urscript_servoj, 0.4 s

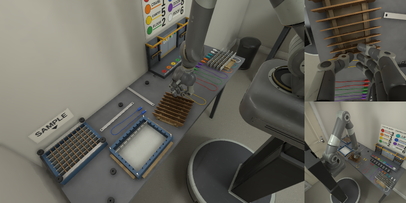R joints -8 38 -6 135 97 3 -91, 453 14 889, 13 0 -99, 99 -7 13, 5, tips 0 -15 176, 30 13 178, 0 14 178, -30 13 178. Torso joints 884. Base. Camera 165 565 1556, 43 -47 -77, -79 -61 -7
servoj([-0.1376, 0.6718, -0.0987, 2.3522, 1.7010, 0.0582, -1.5878])
rq_move(246)
set_thumb([0.000, -0.015, 0.176])
set_index([0.030, 0.013, 0.178])
set_middle([0.000, 0.014, 0.178])
set_ring([-0.030, 0.013, 0.178])
set_torso([0.884])
set_base([0.000, 0.000, 0.0000])

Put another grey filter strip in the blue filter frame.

servoj([-0.1345, 0.6946, -0.3363, 2.3827, 1.7126, 0.2540, -1.8613])
set_index([0.030, 0.014, 0.178])
set_ring([-0.030, 0.014, 0.178])
set_base([0.000, 0.000, -0.0001])
